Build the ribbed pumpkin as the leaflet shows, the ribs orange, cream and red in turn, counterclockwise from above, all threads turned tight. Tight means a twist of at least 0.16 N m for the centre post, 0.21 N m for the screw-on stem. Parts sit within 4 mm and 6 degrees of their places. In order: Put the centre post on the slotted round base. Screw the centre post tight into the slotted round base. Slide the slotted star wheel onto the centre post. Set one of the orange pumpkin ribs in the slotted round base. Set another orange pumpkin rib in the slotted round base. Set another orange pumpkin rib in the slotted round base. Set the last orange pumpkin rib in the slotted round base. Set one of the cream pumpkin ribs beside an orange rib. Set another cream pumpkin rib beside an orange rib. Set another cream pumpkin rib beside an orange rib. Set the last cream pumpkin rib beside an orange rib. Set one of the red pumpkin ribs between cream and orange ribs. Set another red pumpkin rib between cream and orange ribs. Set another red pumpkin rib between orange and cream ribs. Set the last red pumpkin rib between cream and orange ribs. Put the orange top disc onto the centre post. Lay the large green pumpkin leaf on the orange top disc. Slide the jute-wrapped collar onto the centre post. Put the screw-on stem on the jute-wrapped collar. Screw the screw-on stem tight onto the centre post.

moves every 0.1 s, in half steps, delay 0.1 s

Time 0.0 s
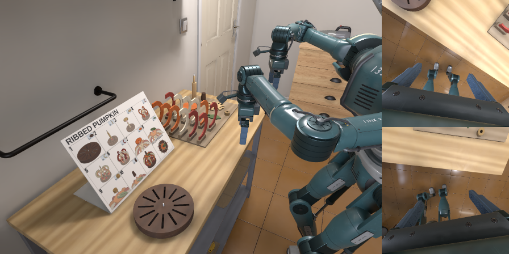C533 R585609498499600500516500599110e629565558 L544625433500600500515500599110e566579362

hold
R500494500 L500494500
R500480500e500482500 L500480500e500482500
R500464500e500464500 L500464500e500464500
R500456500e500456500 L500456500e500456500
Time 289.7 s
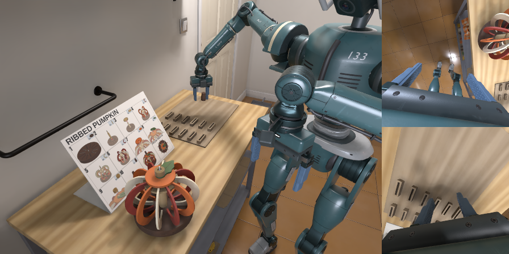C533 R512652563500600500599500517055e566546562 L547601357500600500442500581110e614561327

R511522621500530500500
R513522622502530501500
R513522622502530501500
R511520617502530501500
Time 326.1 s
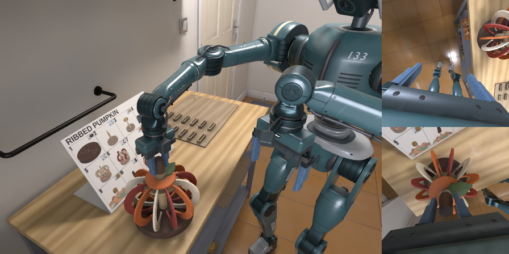C533 R473629393500600500567500575041e514565455 L547601357500600500442500581110e614561327

R500500500500504500500
R500500500500514500500
R500500500500550500500
R498500499502584501500
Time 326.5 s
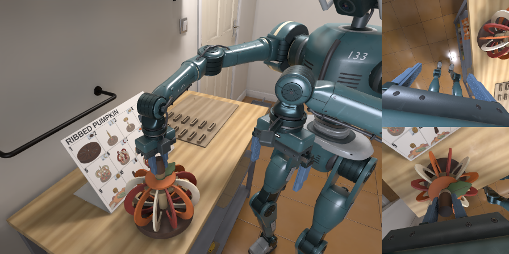C533 R473629393500600500578500562030e514565455 L547601357500600500442500581110e614561327

R498500499502600501500
R498500499502604501500
R498500499500604500500
R499500497500604500500
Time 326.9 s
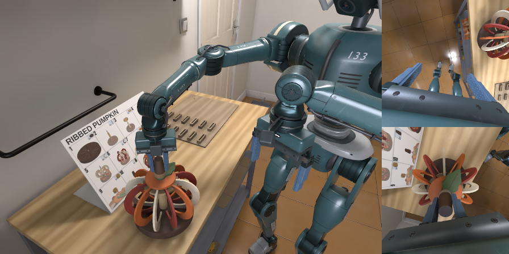C533 R473629393500600500600500492030e514565455 L547601357500600500442500581110e614561327

R499500497500604500500
R498500499500598500500
R498500499501574498500
R498500499501550498500
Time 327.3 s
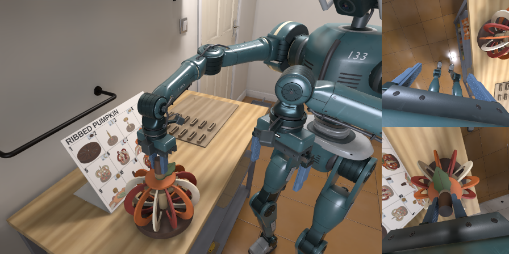C533 R473629393500600500572500431030e514565455 L547601357500600500442500581110e614561327

R498500499500538500500
R498500499500534500500
R498500499500534500500
R500500500500492500500
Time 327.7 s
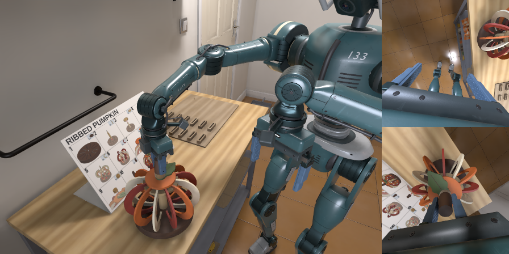C533 R473629393500600500551500414030e514565455 L547601357500600500442500581110e614561327

hold
hold
hold
hold
R500502500500526500500
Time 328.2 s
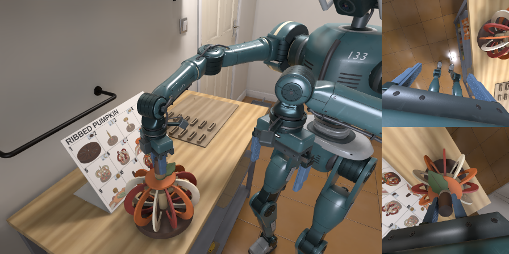C533 R473629393500600500559500420030e514565455 L547601357500600500442500581110e614561327

R500504500500552500500
R500504500500564500500
R500504500503564499500
R500504500503564499500
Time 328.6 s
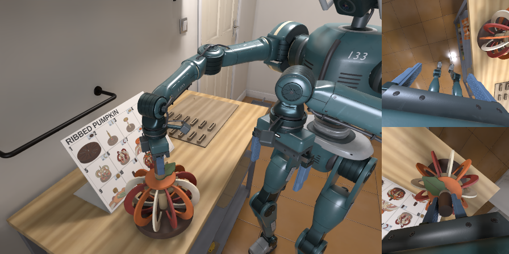C533 R473629393500600500521500402030e514565455 L547601357500600500442500581110e614561327

R500504500502562501500
R500504500500544500500
R500504500500524500500
R500504500500514500500
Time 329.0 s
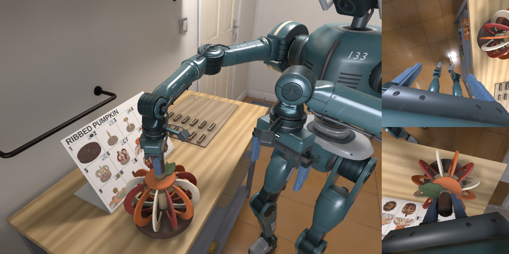C533 R473629393500600500489500401030e514564455 L547601357500600500442500581110e614561327

R500504500501510498500
R500504500501510498500
R500504500500512500500
R500504500500512500500
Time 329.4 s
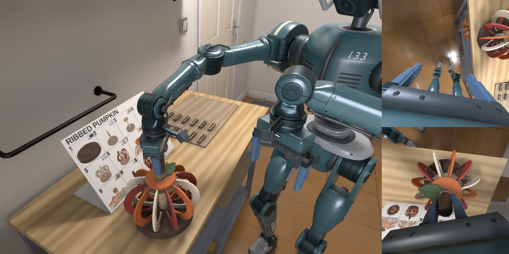C533 R473629393500600500482500402030e514564455 L547601357500600500442500581110e614561327

R500504500500510500500
R500504500500510500500
R500504500500512500500
R500504500500512500500
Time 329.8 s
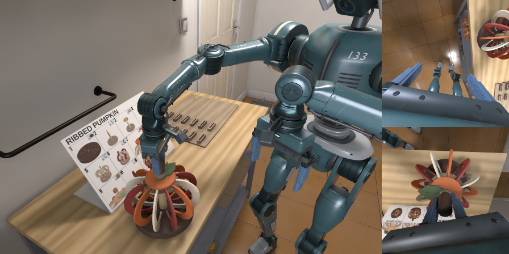C533 R473629393500600500474500403030e514564455 L547601357500600500442500581110e614561327

R500504500500512500500
R500504500500510500500
R500504500500510500500
R500504500500512500500
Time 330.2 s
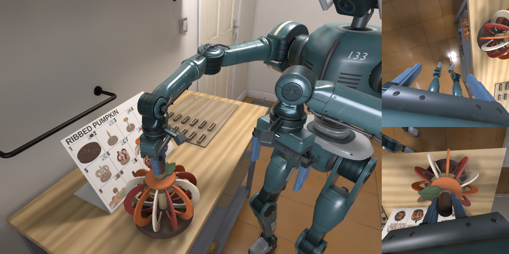C533 R473629393500600500467500405030e514564455 L547601357500600500442500581110e614561327

R500504500500512500500
R500504500500512500500
R500504500501512498500
R500504500503520499500
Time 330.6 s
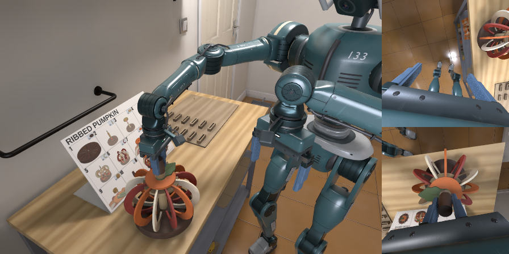C533 R473629393500600500460500408030e514564455 L547601357500600500442500581110e614561327

R500504500502528501500
R500502500500532500500
R500502500500532500500
R500502500500532500500
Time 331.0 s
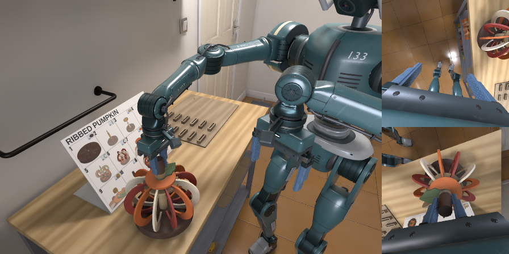C533 R473629393500600500442500419030e514564455 L547601357500600500442500581110e614561327

R500502500501532498500
R500502500501532498500
R500502500502530501500
R500500500500498500500
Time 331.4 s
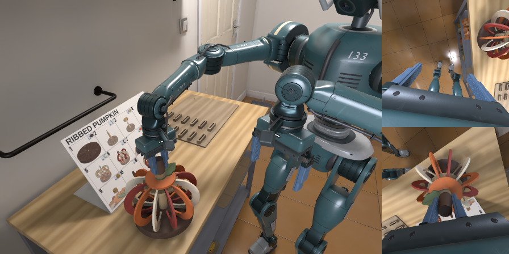C533 R473629393500600500425500434030e514564455 L547601357500600500442500581110e614561327

hold
hold
hold
hold
R500500500500498500524
